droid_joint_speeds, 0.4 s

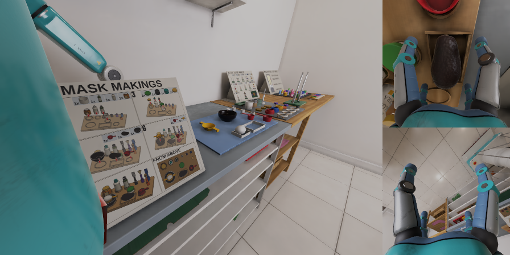R joints 87 87 -62 105 -71 103 130, 411 -388 349, 0 0 -100, 1 100 0, 126, tips 0 -73 123, 72 0 123, 0 72 123, -72 0 123. L joints 62 112 -110 99 -72 41 -46, 238 649 53, 1 1 -100, 82 -58 1, 126, tips 0 72 123, 72 0 123, 0 -71 123, -72 0 123. Torso joints 426. Base. Head 50 25. Camera 136 70 292, 58 69 -42, 76 -64 0

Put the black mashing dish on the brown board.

[0.00, 0.00, 0.00, 0.00, 0.00, 0.00, 0.00, 0.00, 0.000, 0.000, 0.000, 0.000, 0.000, 0.000, 0.000, 0.000, 0.000, 0.000, 0.000, 0.000, 0.02, 0.04, 0.03, 0.02, -0.01, 0.05, 0.00, 0.00, 0.000, 0.000, 0.000, 0.000, 0.000, 0.000, 0.000, 0.000, 0.000, 0.000, 0.000, 0.000, 0.000, 0.000, 0.000, 0.000, 0.00, 0.00]
